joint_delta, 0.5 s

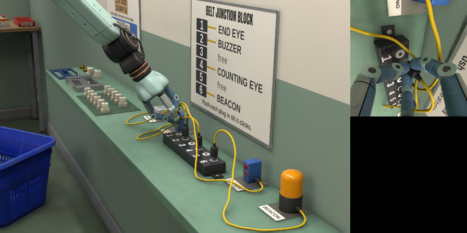R joints -8 37 89 -53 24 87, 663 22 76, 52 -23 -82, 67 -49 56, 6, tips 0 -6 143, 12 4 144, -13 4 145. Torso joints 266. Base. Camera 36 -1196 509, 44 85 -30, 89 -46 0

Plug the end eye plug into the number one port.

R496513500432501564502t500513492i476489484m526488482 B500500500
